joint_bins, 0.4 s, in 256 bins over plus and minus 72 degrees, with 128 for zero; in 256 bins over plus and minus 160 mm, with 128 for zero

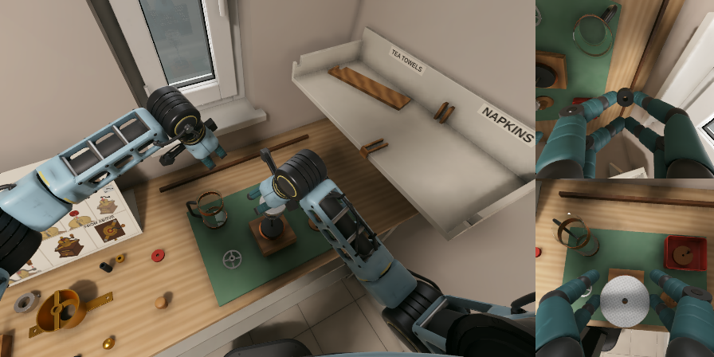R joints 11 10 -30 115 10 -93 102, 470 -73 218, 41 17 -90, 38 -93 0, 62, tips 19 -39 131, 19 39 131, -19 40 131, -19 -39 131. L joints 64 25 -69 88 -130 78 88, 587 61 278, 40 -13 -91, 80 53 28, 15, tips 19 16 131, 19 -15 131, -19 -6 128, -19 6 128. Torso joints 889. Base. Camera 127 -12 760, 59 -10 -80, -16 -99 0

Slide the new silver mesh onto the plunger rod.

127 128 128 126 127 131 128 141 128 128 128 128 128 128 128 127 128 128 128 128 128 128 128 128 128 128 128 0 128 128 128 128 128 128 128 128 128 128 128 128 128 128 128 128
